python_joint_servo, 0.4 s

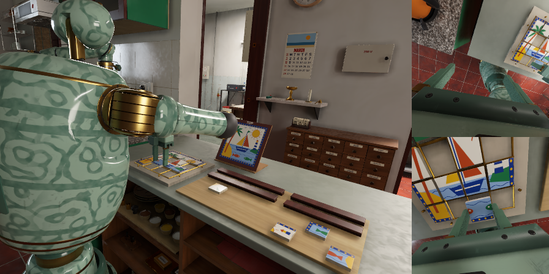R joints 90 20 -88 114 -138 113 64, 399 -31 58, 0 0 -100, -13 -99 0, 51. L joints 147 64 -108 117 163 -128 98, 400 304 294, 0 0 -100, 0 -100 0, 110. Torso joints 255. Base. Camera -278 -662 413, 82 50 -26, 53 -84 6
right.servo_j([1.565, 0.350, -1.537, 1.989, -2.405, 1.970, 1.113])
right.gripper.move(0.051)
left.servo_j([2.566, 1.116, -1.889, 2.039, 2.852, -2.228, 1.714])
left.gripper.move(0.110)
torso.move(0.255)
base.move(0.000, 0.000, 0.000)

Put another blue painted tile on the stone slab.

right.servo_j([1.530, 0.354, -1.563, 1.977, -2.434, 1.935, 1.116])
right.gripper.move(0.045)
